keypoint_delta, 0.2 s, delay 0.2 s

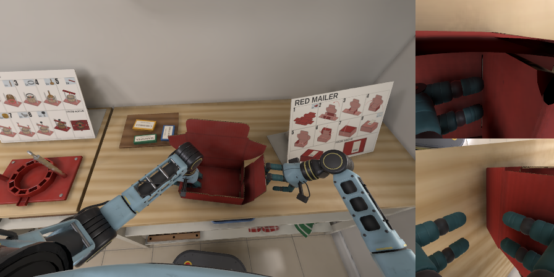R 208 611 258, -66 74 8, -74 -67 9, 38, tips 19 -27 112, 19 27 112, -19 27 112, -19 -27 112. L -90 699 290, -15 99 3, -98 -15 10, 6, tips 19 14 108, 19 -8 104, -19 -9 104, -19 14 108. Base. Head 6 54. Camera 690, 0 81 59, 100 0 0

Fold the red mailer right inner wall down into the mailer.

R410508511508506500499502501t500500500i500500500m500500500r500500500 L499507500504501498495500500t500497499i500499503m500499503r500497499 B500500500
